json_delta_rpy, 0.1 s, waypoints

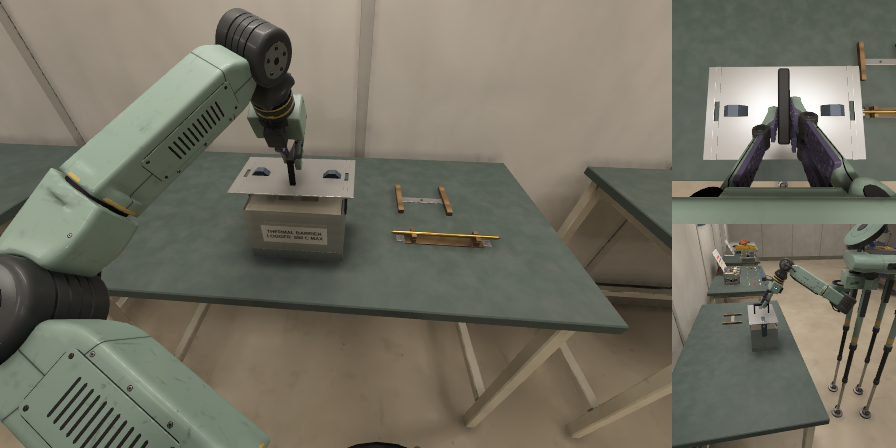R 704 309 246, 50 15 -85, 28 -96 0, 13. Base. Camera 236 31 516, 71 28 -65, 36 -93 0

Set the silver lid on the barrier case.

{"arm": {"position": {"x": -1.7, "y": -0.6, "z": -39.1}, "rotation": {"roll": 0.1, "pitch": -0.6, "yaw": -0.5}, "grip": 0.00}, "base": {"forward": 0.2, "left": 0.3, "turn_left": 0.0}}
